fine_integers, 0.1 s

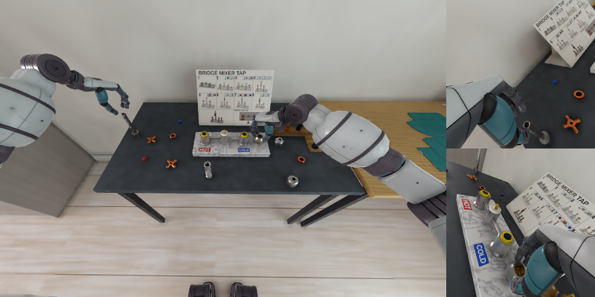R 725 -176 862, 2 1 -100, 77 63 2, 34, tips 22 27 153, 34 82 154, 9 82 155. L 784 503 975, 1 0 -100, -93 36 -1, 34, tips 21 -31 153, 34 -85 155, 9 -85 154. Base. Head 1 52. Camera 204 1 1407, 62 1 -78, 2 -100 0
72501,-17579,86163,13420,28294,252,3412,2162,2735,15316,3416,8189,15439,857,8185,15462,78429,50250,97500,-17707,25869,-33,3404,2141,-3086,15313,3357,-8533,15452,873,-8527,15421,0,0,0,168,9006

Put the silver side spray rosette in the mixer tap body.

72401,-17582,85863,13420,28291,246,1967,2265,3951,15109,3316,7545,15266,845,7537,15236,78420,50256,97504,-17706,25869,-34,3418,2166,-3120,15321,3343,-8472,15454,870,-8473,15439,6,-11,1,166,9007
